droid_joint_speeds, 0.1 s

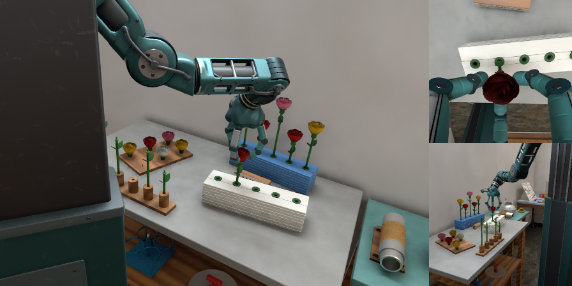R joints 95 32 58 39 -99 77, 110 -460 170, 0 -2 -100, -98 -18 0, 37, tips 0 -28 152, 24 14 152, -22 13 151. Torso joints 835. Base. Camera -537 -71 583, 80 -38 -46, -39 -92 8

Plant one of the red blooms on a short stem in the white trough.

[0.00, 0.00, 0.06, 0.01, -0.05, 0.03, 0.74, 0.000, 0.000, 0.000, 0.000, 0.000, 0.000, -0.003, 0.011, 0.001, 0.000, 0.000, 0.000, 0.00]
